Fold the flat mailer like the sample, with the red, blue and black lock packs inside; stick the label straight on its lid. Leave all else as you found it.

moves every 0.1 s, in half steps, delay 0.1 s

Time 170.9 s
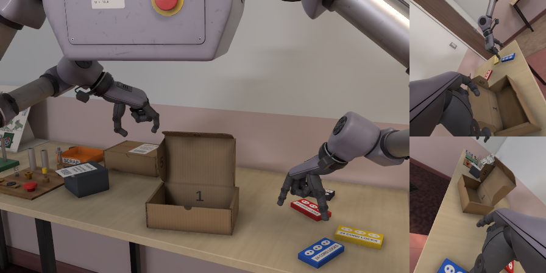C516 R559606463500600498436501576072t515488623i526605625m505543574r489540567l473538560e592525376 L459562502517594530402518499041t515492618i524416620m505456574r489460566l473462559e376546438

R552540482 L526428529525520491500
R531524489 L516458516513512495500
L506484506505504497500
R499502498
hold
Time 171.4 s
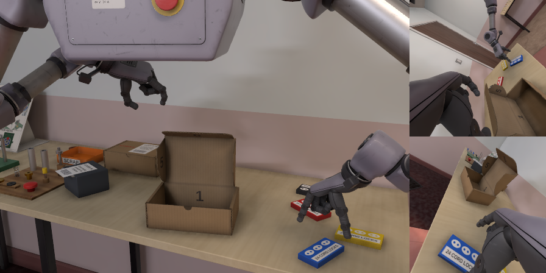C516 R567613460500600499435501576072t515488623i526605625m505543574r489540567l473538560e592526376 L463550507526588540404523513041t515492618i524416620m505456574r489460566l473462559e378548445

hold
hold
hold
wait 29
Rm500501511
Rm500515535
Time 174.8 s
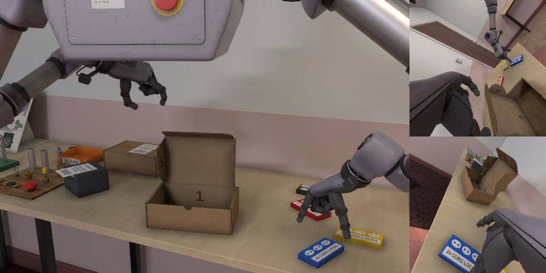C516 R567613460500600499435501576072t515488623i526605625m505543577r489540567l473538560e592526376 L463550508526588540404523513041t515492618i524416620m505456574r489460566l473462559e378548445

Ri500501500m500537546
Rm500557535
Rm500545515
Rm500527502
Rm500510499
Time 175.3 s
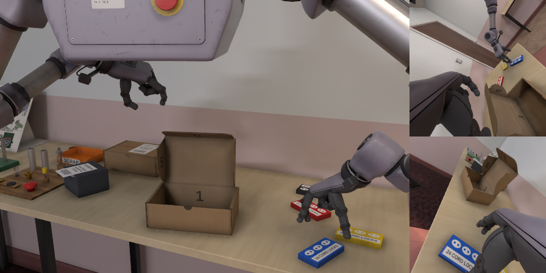C516 R567613460500600499435501576096t515487623i526604625m505603626r489540567l473538560e592526376 L463550508526588540404523513041t515492618i524416620m505456574r489460566l473462559e378548445

hold
hold
R500522500t500505502i500499501m500499500
R500540500t500510502i500496501m500496500
R497532499i499492501m500492500
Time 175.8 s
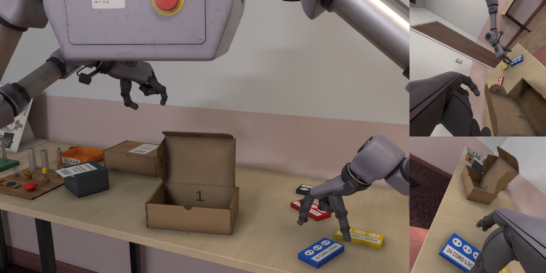C516 R568616460500600499435501576096t515490624i526603625m505606625r489540567l473538560e590527376 L463550508526588540404523513041t515492618i524416620m505456574r489460566l473462559e378548445

Ri499495500m500490500
R503502501t500503500i500497500m500495500
Rt500503500i500497500m500496500
Rt500499500i500500499m500499500
Rt500511501i500494501m500493500r500500498l500500498
